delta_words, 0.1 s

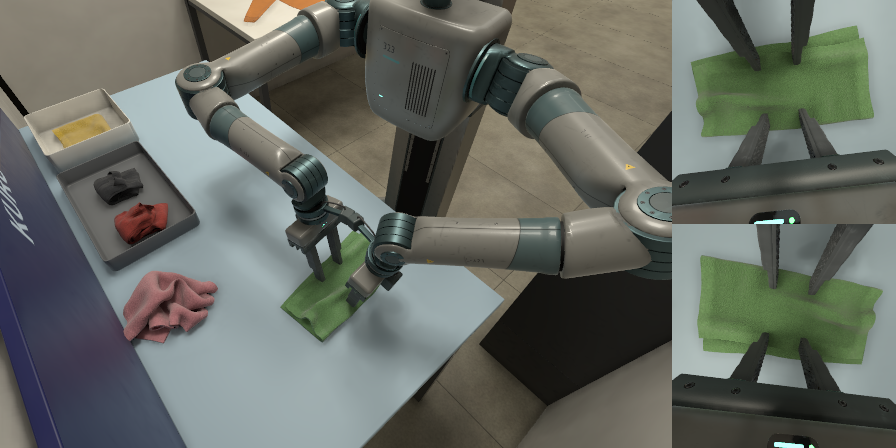R -15 745 460, 17 98 -14, -65 0 -76, 50. L 57 744 396, -17 97 15, 66 0 75, 49. Base. Camera 765, 0 79 62, 100 0 0

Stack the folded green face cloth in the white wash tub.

R down 2 L down 2 B500500500
